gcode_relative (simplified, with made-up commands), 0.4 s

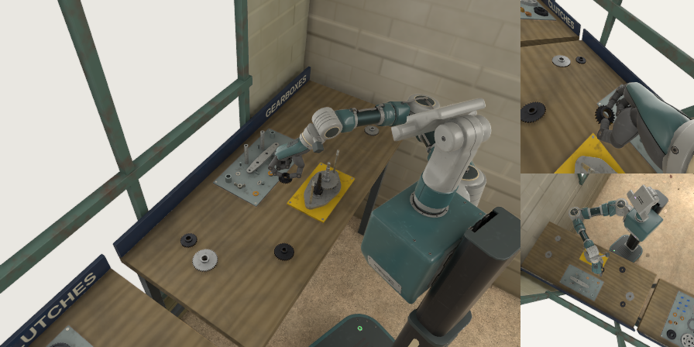R 471 52 145, -17 17 -97, 71 70 0, 12, tips 18 28 107, 18 64 108, 7 45 62, -10 43 56, -22 42 51. Base. Camera -183 626 1091, 55 -40 -73, -59 -81 0

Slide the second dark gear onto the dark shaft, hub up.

G91 G1 X-27.1 Y-80.5 Z8.2 A-0.1 B-0.2 C6.8 S0.0
